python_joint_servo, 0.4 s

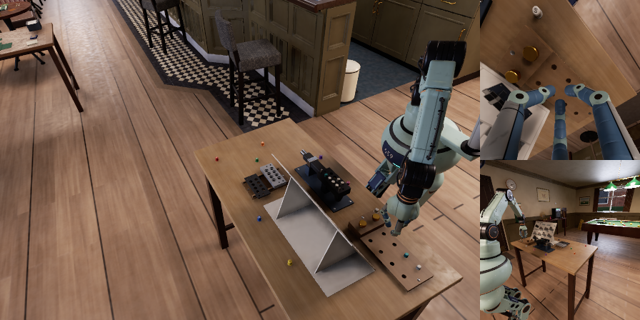R joints -39 35 93 -7 46 -62, 403 342 94, 1 0 -100, -29 96 -1, 19, tips 0 -17 147, 15 9 147, -15 9 147. Torso joints 277. Base. Camera 1058 739 1003, -24 -70 -67, -92 39 -8
arm.servo_j([-0.688, 0.609, 1.631, -0.131, 0.798, -1.090])
arm.gripper.move(0.019)
arm.move_thumb(0.000, -0.017, 0.147)
arm.move_index(0.015, 0.009, 0.147)
arm.move_middle(-0.015, 0.009, 0.147)
torso.move(0.277)
base.move(0.000, 0.000, 0.000)

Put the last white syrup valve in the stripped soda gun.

arm.servo_j([-0.810, 0.764, 1.406, -0.134, 0.876, -1.045])
arm.move_thumb(0.000, -0.017, 0.146)
